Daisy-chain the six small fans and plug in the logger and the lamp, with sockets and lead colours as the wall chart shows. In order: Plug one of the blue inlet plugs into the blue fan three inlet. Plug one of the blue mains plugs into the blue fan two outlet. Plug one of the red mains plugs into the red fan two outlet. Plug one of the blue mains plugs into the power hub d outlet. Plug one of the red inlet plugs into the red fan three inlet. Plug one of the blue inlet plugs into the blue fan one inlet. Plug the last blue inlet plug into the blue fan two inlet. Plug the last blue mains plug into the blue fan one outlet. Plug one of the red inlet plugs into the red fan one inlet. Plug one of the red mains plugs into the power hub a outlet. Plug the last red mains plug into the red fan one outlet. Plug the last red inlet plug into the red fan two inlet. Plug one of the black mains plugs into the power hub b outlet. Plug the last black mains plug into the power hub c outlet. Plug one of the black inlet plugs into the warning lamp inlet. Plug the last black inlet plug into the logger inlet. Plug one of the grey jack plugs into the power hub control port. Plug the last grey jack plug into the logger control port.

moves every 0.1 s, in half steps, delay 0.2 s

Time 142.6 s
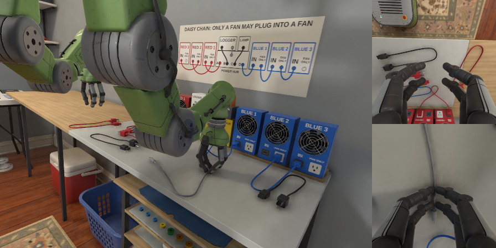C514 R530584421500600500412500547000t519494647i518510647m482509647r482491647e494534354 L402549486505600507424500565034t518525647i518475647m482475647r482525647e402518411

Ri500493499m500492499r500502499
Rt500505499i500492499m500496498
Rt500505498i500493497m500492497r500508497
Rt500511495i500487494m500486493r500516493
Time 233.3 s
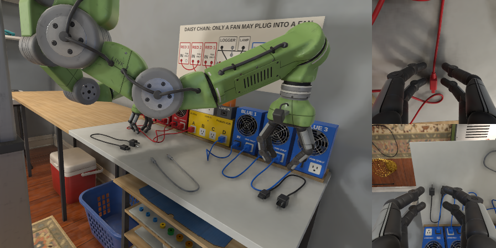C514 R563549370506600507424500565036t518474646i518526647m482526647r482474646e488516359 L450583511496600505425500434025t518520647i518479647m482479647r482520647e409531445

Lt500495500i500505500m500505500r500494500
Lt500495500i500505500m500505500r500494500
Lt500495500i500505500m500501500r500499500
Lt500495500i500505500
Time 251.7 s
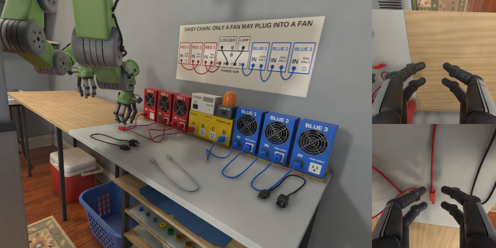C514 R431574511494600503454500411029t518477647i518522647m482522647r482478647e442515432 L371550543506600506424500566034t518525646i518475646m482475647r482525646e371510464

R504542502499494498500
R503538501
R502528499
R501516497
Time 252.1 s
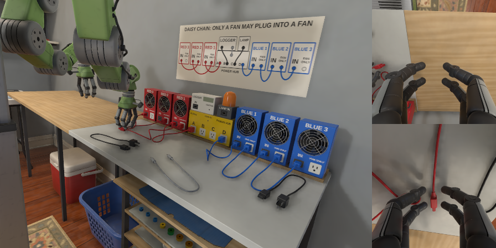C514 R432581512494600502457499410029t518477647i518522647m482522647r482478647e442515434 L371550543506600506424500566034t518525646i518475646m482475647r482525646e371510464

R501508497
hold
hold
hold
Rt500506500i500495500m500495500r500505500
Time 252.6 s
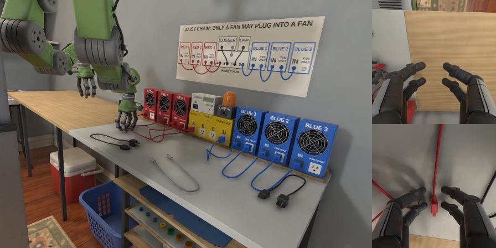C514 R432583512494600502457500410029t518477647i518522647m482522647r482478647e442516433 L371550543506600506424500566034t518525646i518475646m482475647r482525646e371510464

hold
Rt500506500i500495500m500495500r500505500
Rt500506500i500495500m500495500r500505500
Rt500506500i500495500m500495500r500505500
Rt500506500i500495500m500495500r500505500
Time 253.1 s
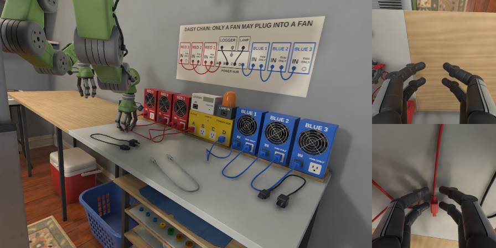C514 R432583512494600502457500410016t518485647i518517647m482517647r482483647e442516433 L371550543506600506424500566034t518525646i518475646m482475647r482525646e371510464

Rt500506500i500494500m500494500r500505500
Rt500506500i500495500m500500499r500500499
Rt500506500i500494500m500500499r500500499
Rt500506499i500494499
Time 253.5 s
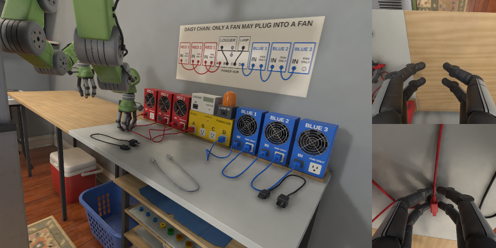C514 R432583512494600502457500410003t518492647i518511647m482514648r482485647e442516433 L371550543506600506424500566034t518525646i518475646m482475647r482525646e371510464

Rt500507499i500493499
Rt500504498i500496498m500498499
Rt500515492i500480490m500482493r500517493
Rt500525485i500465479m500467483r500532483
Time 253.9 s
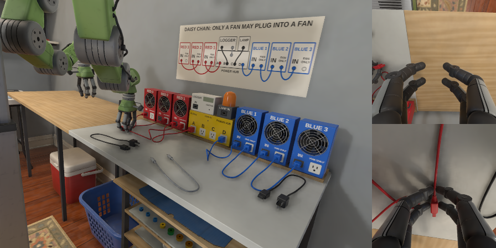C514 R432583512494600502457500410002t518493648i518511648m482515647r482485647e442516433 L371550543506600506424500566034t518525646i518475646m482475647r482525646e371510464

Rt500533478i500456468m500459473r500541473
Rr500540474
R499496498i500457469m500461474
R499486498
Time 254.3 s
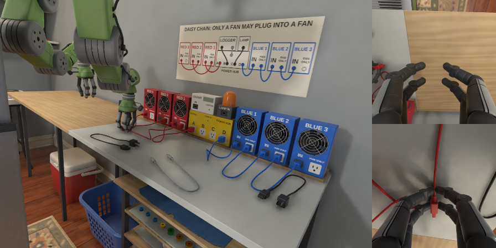C514 R432583512494600502457500410000t518494648i518510647m482513646r482487646e442516433 L371550543506600506424500566034t518525646i518475646m482475647r482525646e371510464

R499470491503494501500
R497456480504486500500
R494452464506476499500
R491456442507464496500
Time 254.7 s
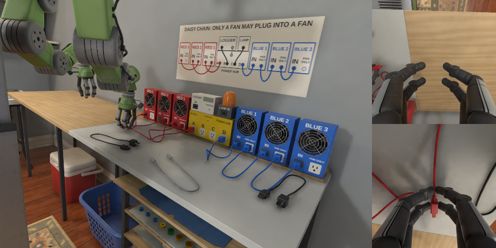C514 R432577510494600504461501408000t518494648i518509647m482513646r482488646e442516431 L371550543506600506424500566034t518525646i518475646m482475647r482525646e371510464

R490468426510454497500
R492476418512450497500
R501484417513446499500
R513488417512442500500
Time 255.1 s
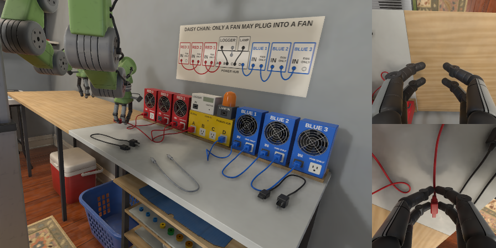C514 R430569498494599510489509401000t518494648i518509647m482513646r482488646e443521415 L371550543506600506424500566034t518525646i518475646m482475647r482525646e371510464

R525492422513438502500
R535496427514434503500
R543498436514434503500
R551502446513434506500
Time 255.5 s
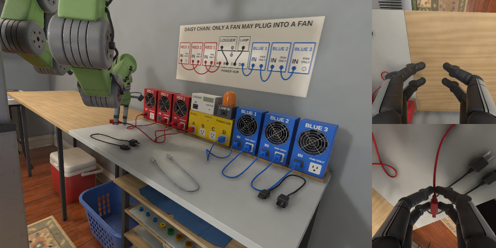C514 R435567482487598517531520407000t518494648i518509647m482513646r482488646e446524396 L371550543506600506424500566034t518525646i518475646m482475647r482525646e371510465

R558506453512436509500
R567510460511436510500
R569512460510438508500i500458470
R567516457508442509500
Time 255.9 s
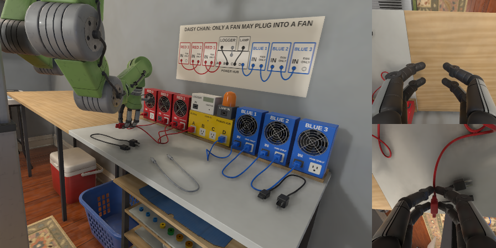C514 R446567472473595517567531432000t518493648i518509647m482513646r482488646e448524388 L371550542506600506424500566034t518525646i518475646m482475647r482525646e371510465

R567520457506444510500
R572522464505444511500
R576526475505446511500
R578530486503450510500
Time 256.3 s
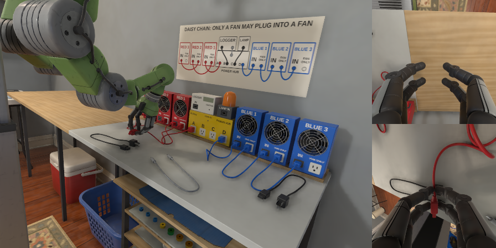C514 R460570464460591508585540466000t518493648i518509647m482513646r482488646e451521390 L371550542506600506424500566034t518525646i518475646m482475647r482525646e371510465

R571532497502456508500
R557534505501466506500
R537534508499478503500
R519530505500490500500
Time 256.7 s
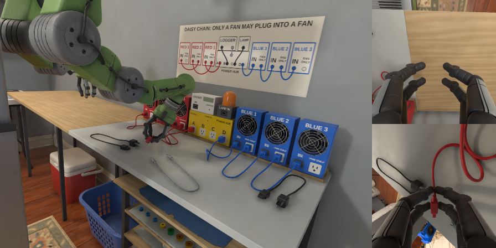C514 R474577463453588497588547493000t518493648i518509647m482513646r482488646e460517401 L371550543506600506424500566034t518525646i518475646m482475647r482525646e371510465

R505522501
hold
hold
hold
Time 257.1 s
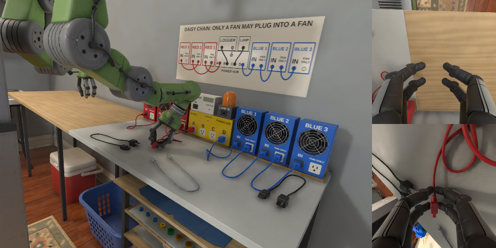C514 R476581464452588494588547497000t518493648i518509647m482513646r482488646e463517404 L371550543506600506424500566034t518525646i518475646m482475647r482525646e371510464

hold
hold
hold
hold
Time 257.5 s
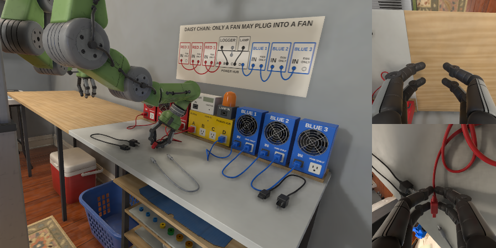C514 R476581464453588495588547497000t518493648i518508646m482513646r482488646e463517404 L371550543506600506424500566034t518525646i518475646m482475647r482525646e371510465

R500502500
hold
hold
hold
R492500502
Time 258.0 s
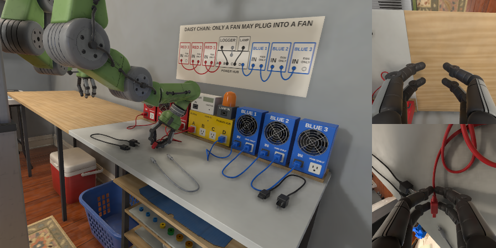C514 R476581464453588495588547497000t518493648i518508646m482513646r482488646e463517404 L371550543506600506424500566034t518525646i518475646m482475647r482525646e371510465

R484496508502504499500
R473492514501518497500
R469490519499534494500
R465490524498548492500
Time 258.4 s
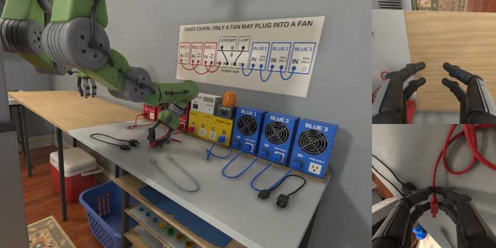C514 R474580466453588497588546493000t518493648i518508646m482513646r482488646e461518403 L371550543506600506424500566034t518525646i518475646m482475647r482525646e371510465

R464490526498558489500
R466490525497562490500
R471490525497564490500
R473492526495564491500
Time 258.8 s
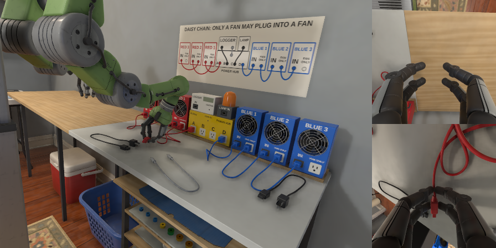C514 R467578472462592511582540459000t518493648i518508646m482513646r482488646e455523396 L371550543506600506424500566034t518525646i518475646m482475647r482525646e371510465

R474496527493564492500
R475496529491562494500
R475498529491562494500
R475498532491564494500
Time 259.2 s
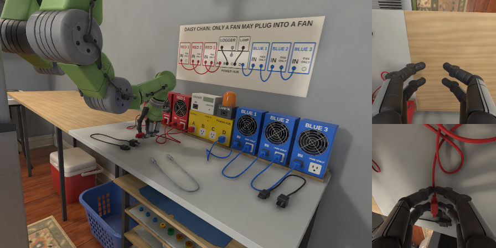C514 R462576478475595520558532425000t518493648i518508646m482513646r482488646e451525393 L371550543506600506424500566034t518525646i518475646m482475647r482525646e371510465

R473500533491562496500
R473498537492558498500
R477500535492550498500
R482500528495536499500
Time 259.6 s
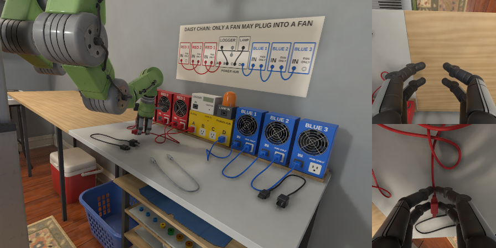C514 R457576485487597522522524406000t518493648i518508646m482513646r482488646e450526396 L371550543506600506424500566034t518525646i518475646m482475647r482525646e371510465

R487502517497524499500
R494502513501516502500
R499504514505514501500
R503504524513520499500
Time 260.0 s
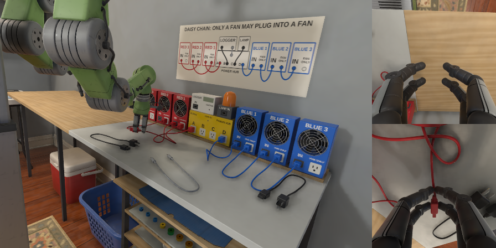C514 R454576490492597521502522402000t518493648i518508646m482513646r482488646e449526401 L371550543506600506424500566034t518525646i518475646m482475647r482525646e371510465

R501508532518530499500
R501508537524540497500
R501510537526544496500
R501508539526546493500
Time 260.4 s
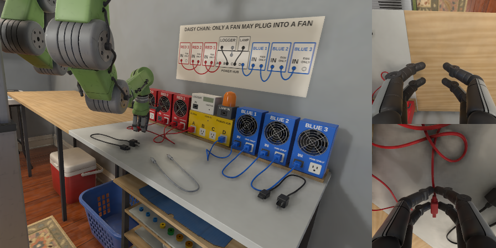C514 R455577497499594533483532407000t518493648i518508646m482513646r482488646e448528400 L371550543506600506424500566034t518525646i518475646m482475647r482525646e371510465

R501510539525544492500
R500512538523538491500
R502512534518532491500
R505512527510520494500
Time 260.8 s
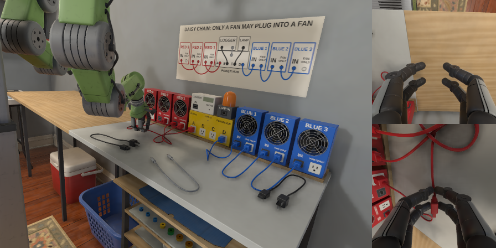C514 R455579506516587546459548422000t518493648i518507646m482513646r482488646e446530400 L371550543506600506424500566034t518525646i518475646m482475647r482525646e371510465

R506512517505508497500
R505508509
hold
Rt500531479i500463473
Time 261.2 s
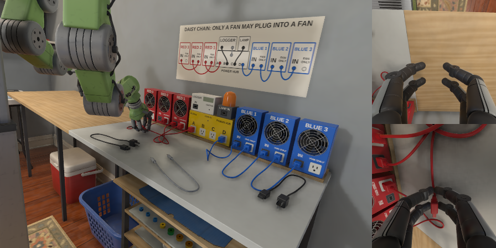C514 R456581510523585548454553429000t518494647i518505645m482513646r482488646e445530403 L371550543506600506424500566034t518525646i518475646m482475647r482525646e371510465

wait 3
Rt500527482i500467477m500464478r500535478
Rt500511491i500485490m500481490r500519490
Rt500490498i500509500m500502499r500498499
Rt500484499i500519502m500510501r500490501
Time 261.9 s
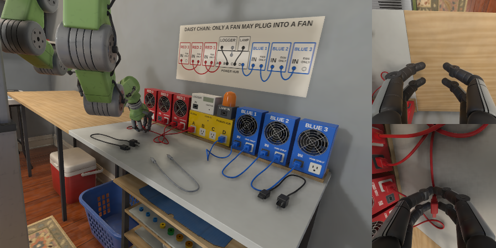C514 R456581510523585548454553429000t519493647i518504644m482513646r482487646e445530403 L371550543506600506424500566034t518525646i518475646m482475647r482525646e371510465

Rt500483500i500522503m500511501r500488501
Rt500489501i500520503m500510501
Rt500497500i500514501m500506500r500496500
Rt500501500i500510501
